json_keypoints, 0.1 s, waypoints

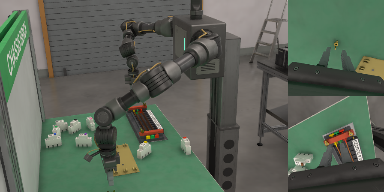R 350 -315 142, 0 0 -100, -99 10 0, 24. L 572 501 75, 0 0 -100, 10 -100 0, 31. Base. Camera 601 1718 895, -14 -92 -35, -99 17 -4
{"right": {"points": [350.2, -314.8, 262.4, 371.8, -316.8, 142.4, 328.4, -312.4, 142.4]}, "left": {"points": [571.4, 501.6, 194.6, 574.2, 475.7, 74.8, 569.2, 526.6, 74.5]}, "base": [0.0, 0.0, 0.000]}

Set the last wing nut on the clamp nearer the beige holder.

{"right": {"points": [349.8, -314.1, 261.8, 372.1, -316.8, 142.0, 328.8, -311.8, 141.7]}, "left": {"points": [573.9, 500.8, 136.6, 576.2, 475.3, 16.6, 571.1, 526.3, 16.7]}, "base": [0.0, 0.0, -0.001]}
